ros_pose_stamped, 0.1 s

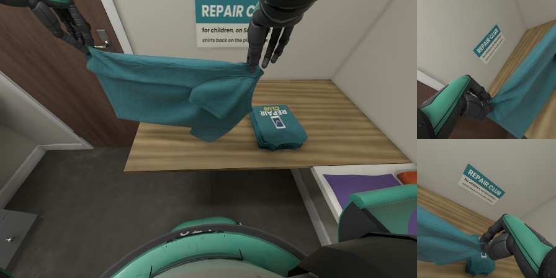R 418 -160 380, 20 -9 -98, 90 -39 22, 0, tips 12 35 125, 22 48 125, 7 52 127, -12 47 122, -28 49 110. L 550 231 380, 16 -13 -98, -76 62 -21, 0, tips 17 -35 125, 22 -51 126, 5 -50 126, -13 -47 121, -27 -49 110. Base. Head -9 49. Camera 112 -12 530, 58 -10 -81, -15 -99 1
right_pose: {position: {x: 0.4175, y: -0.1599, z: 0.3797}, orientation: {x: 0.831, y: 0.545, z: 0.059, w: 0.091}}
right_gripper: {position: 0.0002}
right_thumb: {thumb_x: 0.0121, thumb_y: 0.0348, thumb_z: 0.1246}
right_index: {index_x: 0.0216, index_y: 0.0484, index_z: 0.1250}
right_middle: {middle_x: 0.0071, middle_y: 0.0516, middle_z: 0.1273}
right_ring: {ring_x: -0.0124, ring_y: 0.0466, ring_z: 0.1220}
right_little: {little_x: -0.0276, little_y: 0.0490, little_z: 0.1096}
left_pose: {position: {x: 0.5499, y: 0.2305, z: 0.3799}, orientation: {x: -0.427, y: 0.898, z: -0.095, w: 0.046}}
left_gripper: {position: 0.0005}
left_thumb: {thumb_x: 0.0167, thumb_y: -0.0350, thumb_z: 0.1247}
left_index: {index_x: 0.0215, index_y: -0.0508, index_z: 0.1258}
left_middle: {middle_x: 0.0047, middle_y: -0.0502, middle_z: 0.1257}
left_ring: {ring_x: -0.0125, ring_y: -0.0470, ring_z: 0.1213}
left_little: {little_x: -0.0272, little_y: -0.0493, little_z: 0.1095}
base: {forward: 0.0000, left: 0.0000, turn_left: 0.000}
head: {pan: -0.150, tilt: 0.861}

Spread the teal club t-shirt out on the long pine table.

right_pose: {position: {x: 0.4250, y: -0.1650, z: 0.3654}, orientation: {x: 0.831, y: 0.545, z: 0.059, w: 0.090}}
right_gripper: {position: 0.0003}
right_thumb: {thumb_x: 0.0182, thumb_y: 0.0676, thumb_z: 0.1099}
right_index: {index_x: 0.0185, index_y: 0.0318, index_z: 0.1173}
right_middle: {middle_x: 0.0049, middle_y: 0.0398, middle_z: 0.1208}
right_ring: {ring_x: -0.0124, ring_y: 0.0465, ring_z: 0.1220}
right_little: {little_x: -0.0275, little_y: 0.0489, little_z: 0.1096}
left_pose: {position: {x: 0.5575, y: 0.2254, z: 0.3655}, orientation: {x: -0.426, y: 0.898, z: -0.095, w: 0.046}}
left_gripper: {position: 0.0000}
left_thumb: {thumb_x: 0.0191, thumb_y: -0.0669, thumb_z: 0.1108}
left_index: {index_x: 0.0191, index_y: -0.0312, index_z: 0.1163}
left_middle: {middle_x: 0.0043, middle_y: -0.0420, middle_z: 0.1208}
left_ring: {ring_x: -0.0124, ring_y: -0.0472, ring_z: 0.1216}
left_little: {little_x: -0.0271, little_y: -0.0493, little_z: 0.1095}
base: {forward: 0.0000, left: 0.0001, turn_left: 0.000}
